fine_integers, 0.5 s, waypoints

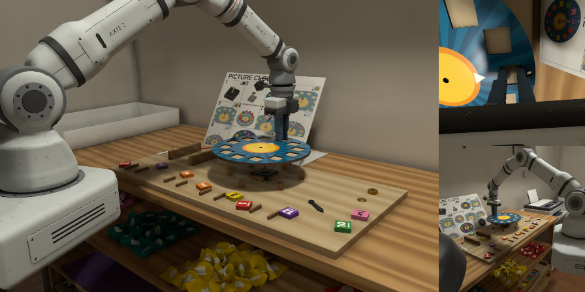R 648 -315 911, 1 0 -100, 95 -32 1, 15. Base. Camera -442 -612 1201, 88 40 -27, 41 -91 -3
64777,-31477,91121,25496,18298,181,1463,0,0,0

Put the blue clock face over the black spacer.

64341,-32859,89562,25531,18282,112,2618,-4,0,-7
